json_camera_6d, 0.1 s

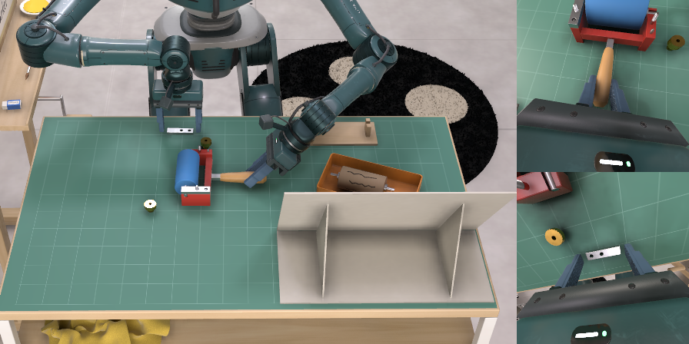R -184 -109 2025, -2 73 69, -100 -2 -1, 75. L -17 11 1908, -69 61 39, -1 -55 84, 25. Base. Camera 1344, 2 -72 -69
{"right": {"position": [-0.184, -0.109, 2.025], "rotation": [-0.003, 0.686, -0.727, -1.000, -0.016, -0.010], "gripper": 0.075}, "left": {"position": [-0.017, 0.011, 1.908], "rotation": [-0.722, -0.574, -0.386, -0.012, -0.548, 0.837], "gripper": 0.025}, "base": [0.000, 0.000, 0.000]}

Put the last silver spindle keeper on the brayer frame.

{"right": {"position": [-0.184, -0.102, 2.032], "rotation": [-0.004, 0.686, -0.728, -1.000, -0.015, -0.009], "gripper": 0.075}, "left": {"position": [-0.017, 0.011, 1.908], "rotation": [-0.722, -0.575, -0.384, -0.010, -0.547, 0.837], "gripper": 0.000}, "base": [0.000, 0.000, 0.000]}
